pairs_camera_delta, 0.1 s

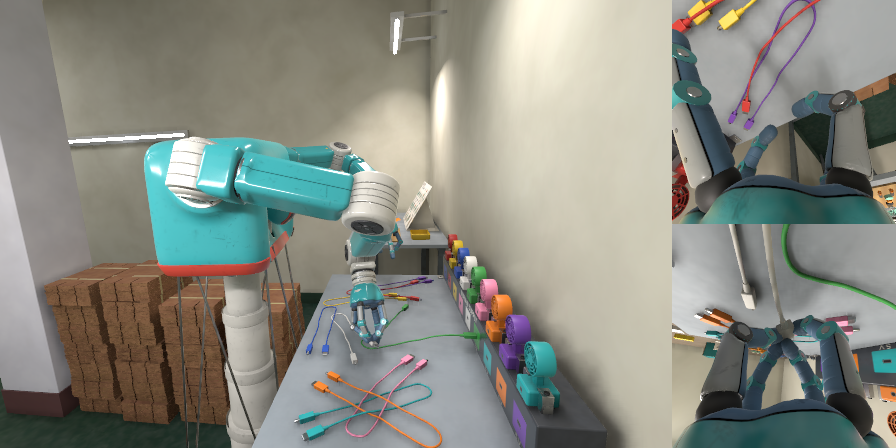R 83 265 786, 10 90 -42, 84 -30 -45, 0, tips 0 -10 118, 19 0 123, 0 3 115, -6 0 116. L 180 102 1229, 4 98 19, -99 6 -8, 26, tips 0 20 111, 96 0 108, 0 -20 111, -96 0 109. Base. Camera 465, -5 -98 -19

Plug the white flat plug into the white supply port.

R: position x=+3 y=+1 z=-3 rotation rx=-2.6 ry=+0.7 rz=-2.8 grip=-1 thumb thumb_x=+0 thumb_y=+16 thumb_z=-11 index index_x=-38 index_y=+0 index_z=-31 middle middle_x=+0 middle_y=-18 middle_z=-16 ring ring_x=+21 ring_y=+0 ring_z=-16 | L: position x=+0 y=+0 z=+0 grip=+1 thumb thumb_x=+0 thumb_y=+0 thumb_z=+0 index index_x=+0 index_y=+0 index_z=+0 middle middle_x=+0 middle_y=-1 middle_z=+0 ring ring_x=-1 ring_y=+0 ring_z=+0 | base forward=+0 left=+0 turn_left=+0.0
